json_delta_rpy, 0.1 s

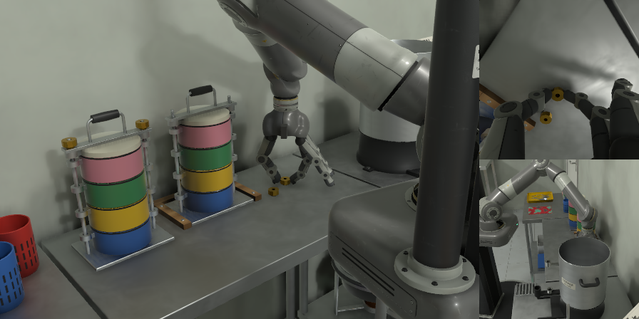R 606 -14 25, 0 0 -100, -55 -83 0, 20, tips 0 -26 175, 30 107 171, 0 17 177, -30 108 170. Camera -450 570 559, 85 -37 -38, -41 -91 -4

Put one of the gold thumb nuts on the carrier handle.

{"arm": {"position": {"x": 0.0, "y": 0.0, "z": 5.9}, "grip": 0.03, "ring": {"ring_x": 0.0, "ring_y": -2.6, "ring_z": 1.1}}}
